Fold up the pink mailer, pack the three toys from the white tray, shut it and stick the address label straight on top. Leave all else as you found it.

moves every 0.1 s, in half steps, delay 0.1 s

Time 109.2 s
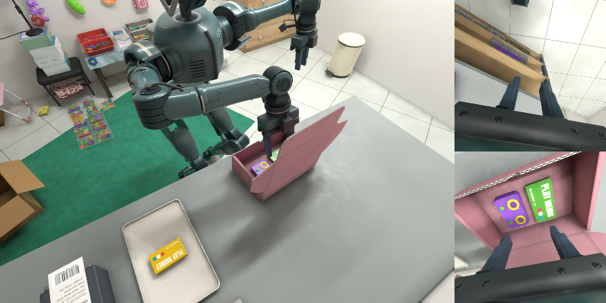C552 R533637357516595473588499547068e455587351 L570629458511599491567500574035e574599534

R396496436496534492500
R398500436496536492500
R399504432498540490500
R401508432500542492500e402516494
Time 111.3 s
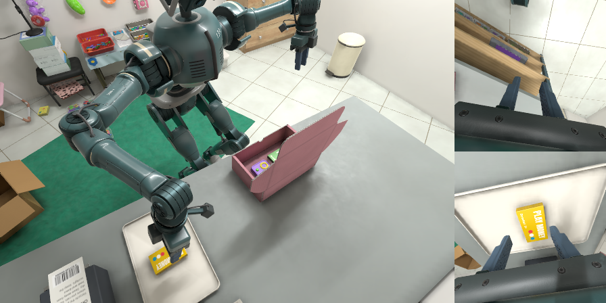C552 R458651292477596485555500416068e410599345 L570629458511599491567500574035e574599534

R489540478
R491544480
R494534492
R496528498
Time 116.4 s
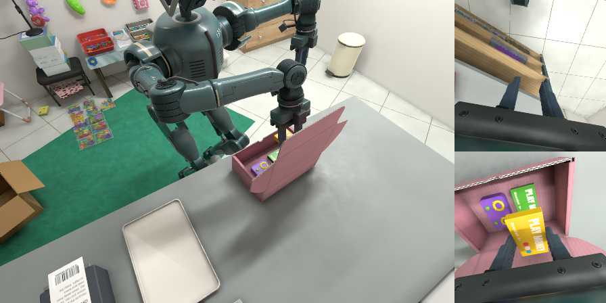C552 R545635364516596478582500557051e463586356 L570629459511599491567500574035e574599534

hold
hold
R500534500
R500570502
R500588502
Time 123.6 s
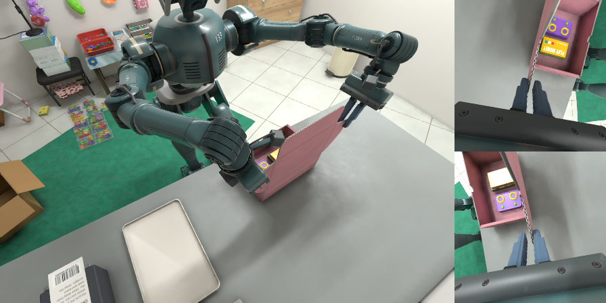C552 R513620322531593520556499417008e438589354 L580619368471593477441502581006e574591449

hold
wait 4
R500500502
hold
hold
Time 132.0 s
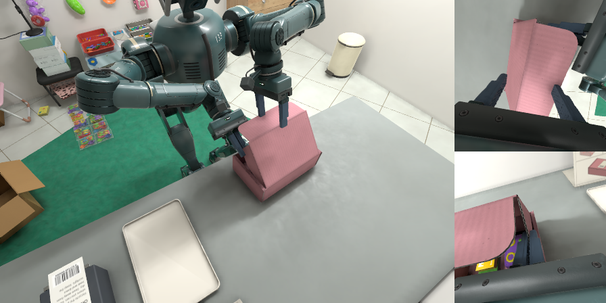C552 R509635352549546426416502445002e424579356 L528612367517595474446531579080e560573443

hold
hold
R500500500500502500510
L500500500
hold
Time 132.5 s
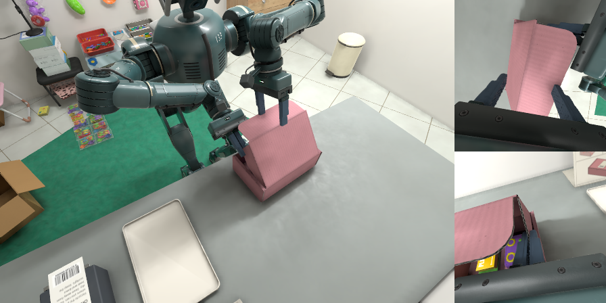C552 R509635352549546426416503446002e424579356 L528611367517595474447531579080e559572443

hold
R498498506
R483484527e498482508
R467470537504498500500e472474509
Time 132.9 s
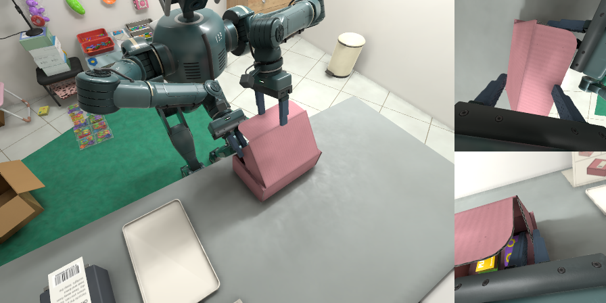C552 R509634352549546426416503446012e424579356 L528611367517595474447531579080e559572443

R460470488524492501500e400494504 L500502502
R463478428544488502500e346520504 L498506502
R476480397554486502500e358530508 L498508500
R494480396554484502500e420526509 L498508502
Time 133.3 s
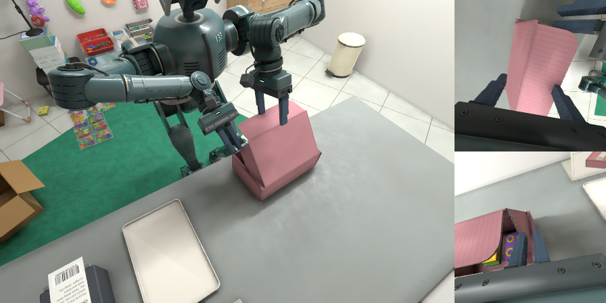C552 R502629350551558437418511444012e406578357 L528612368517595474446531579080e559572443

R524484399552484502500e488514498 L500506502
R548490408548486504500 L500508502
R571502427542488508500 L500506502
R588516447540488510500 L498506504
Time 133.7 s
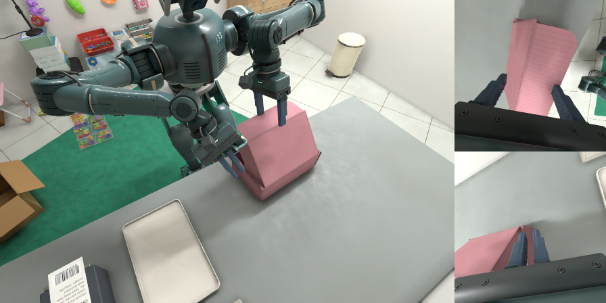C552 R506625328555577469424531443012e401582357 L528613368517595474446531579080e560572443

R599532472538488512500 L498506504
R602544494536488511500 L498506502
R595558518538488510500 L500506502
R585570537540488510500 L498506502
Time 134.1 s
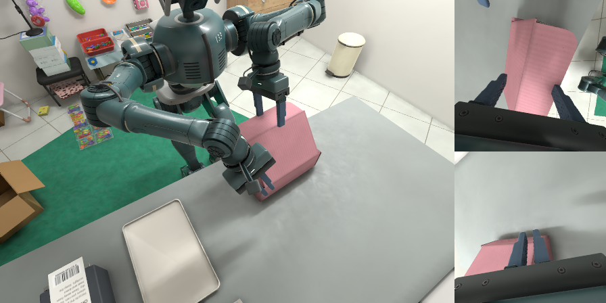C552 R525630321551586496426542447012e428588353 L527614368517595474446531579080e560573443

R570582557544484508500 L498506504
R553584570546482506500 L498506504
R530560551532488503500 L500506502
R511524522
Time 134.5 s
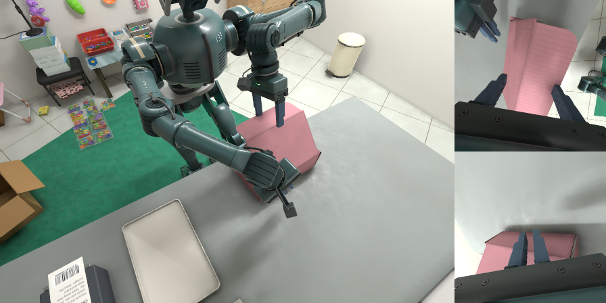C552 R541647332545584530429554454012e454602358 L527615369517595474446531579080e561573443

hold
hold
hold
hold
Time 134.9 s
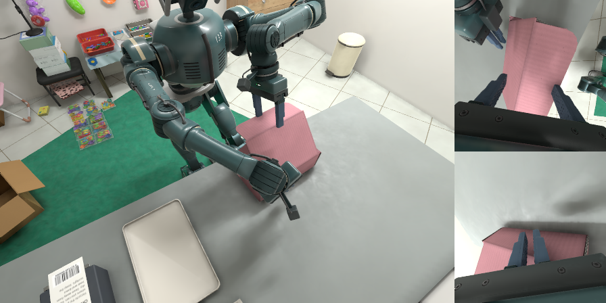C552 R542650334544583535430556456012e457605360 L527615369517595474446531579080e561573443

R498502504500500500488
R494504510
R490506512
R490504512 L500502500
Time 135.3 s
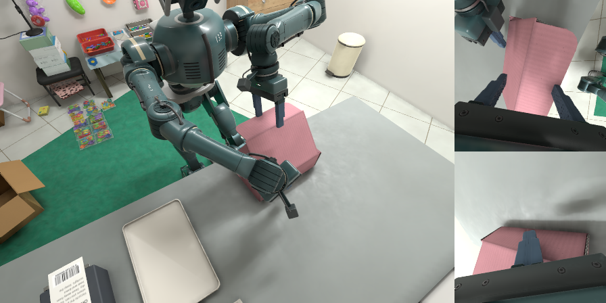C552 R541650336544583535430556456000e455605359 L527615369517595474446531579080e561573443

L498516502
L496534506
R500502500 L498542504
L500542500
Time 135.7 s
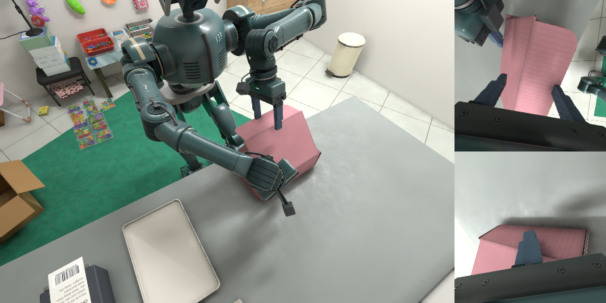C552 R540650337544583535430556456000e452604357 L526620370517595474446531579080e561574443

L502542498e504510496
L504544494
L506542490
L511540484
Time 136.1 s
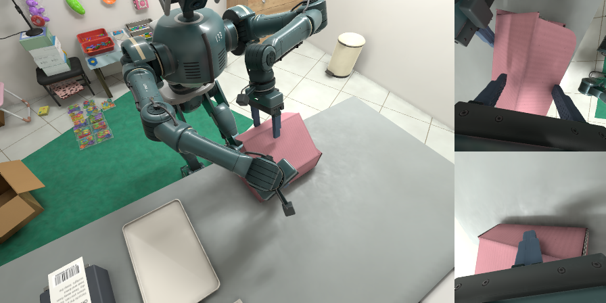C552 R540651337544583535430556456000e452604357 L527628370517595475446531579081e563577443

L515534479
L517532477500500500500
L517528475506500504500
L517524475510500506500
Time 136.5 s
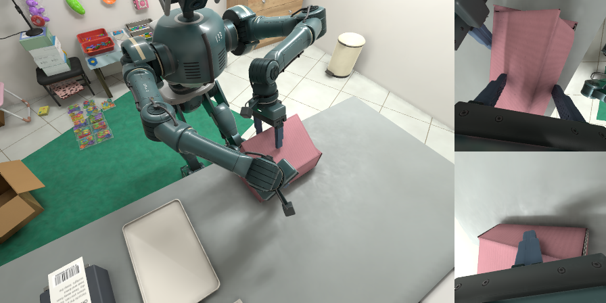C552 R540651337544583535430556456000e452604357 L529635366516596476446529579081e563581441

L513514482508500504500
hold
L502502498498500500497
hold
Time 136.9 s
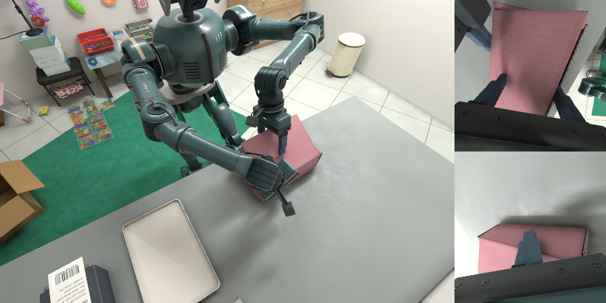C552 R540651337544583535430556456000e452604357 L531637363513597481446524581080e562584438

hold
hold
L500510500502500500500
L498518504504498502500
L494524510510500506500
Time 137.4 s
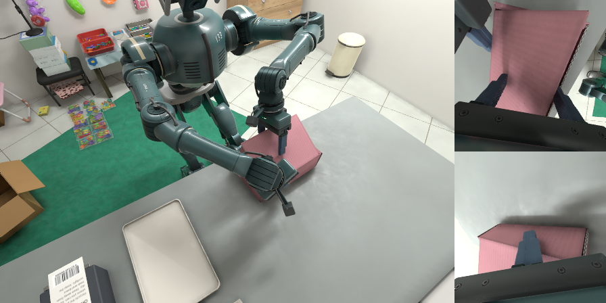C552 R540651337544583535430556456000e452604357 L531638363513597480446524580079e562584438

L491524514516500511500
L494516512514500509500
L496510506
hold
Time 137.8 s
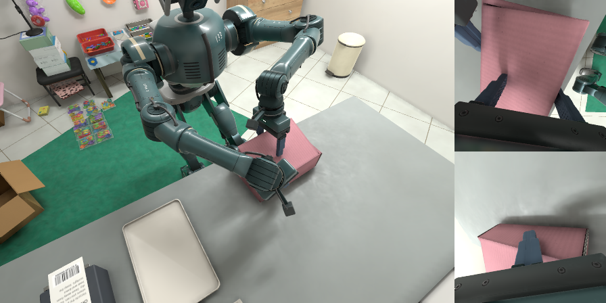C552 R540651337544583535430556456000e452604357 L530640364510599486445517582079e562586437

hold
L492508512506500504531
L487508520
L485508521506500504500
L485508519506500504500
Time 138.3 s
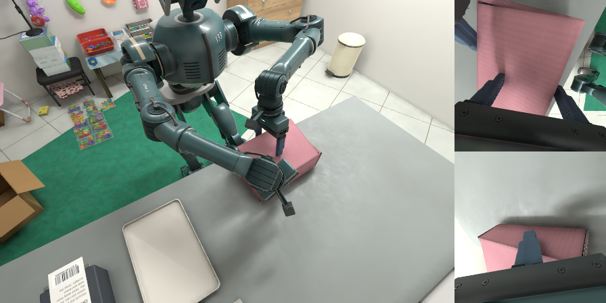C552 R540651337544583535430556456000e452604357 L529641366509599487445516582087e562587437

L489518516508500506500
L492528512510500506500
L494534508
L496530506
